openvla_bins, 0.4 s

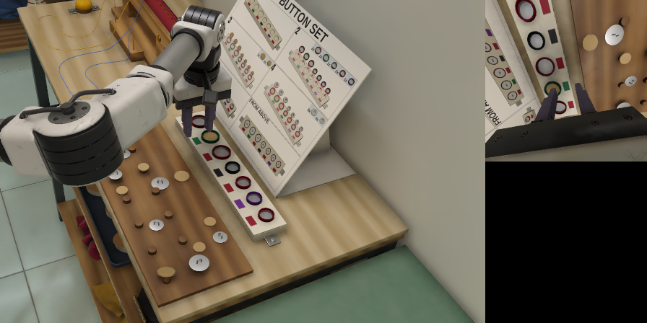R -89 -69 1128, -9 73 67, -88 26 -39, 35. Camera 774, 10 -74 -67

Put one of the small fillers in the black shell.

78 152 95 128 128 128 69
